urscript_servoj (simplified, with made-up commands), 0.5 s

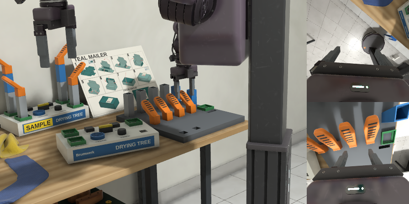R joints 86 96 -115 103 -62 -6 -50, 305 -500 120, -1 0 -100, -57 -82 0, 65. L joints 14 136 -5 126 -69 42 126, 335 386 433, 0 0 -100, 0 -100 0, 110. Torso joints 826. Base. Camera -279 1340 616, 36 -90 -26, -93 -36 -4
right: servoj([1.5087, 1.6812, -2.0084, 1.8027, -1.0864, -0.1027, -0.8701])
right: rq_move(104)
left: servoj([0.2420, 2.3671, -0.0891, 2.1931, -1.2115, 0.7324, 2.1953])
left: rq_move(0)
set_torso([0.826])
set_base([0.000, 0.000, 0.0000])

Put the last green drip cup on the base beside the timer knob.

right: servoj([1.5027, 1.7558, -2.1085, 1.5355, -0.9670, 0.0304, -1.2505])
left: servoj([0.2384, 2.3679, -0.0869, 2.1909, -1.2113, 0.7330, 2.1952])
set_base([0.000, 0.000, -0.0004])
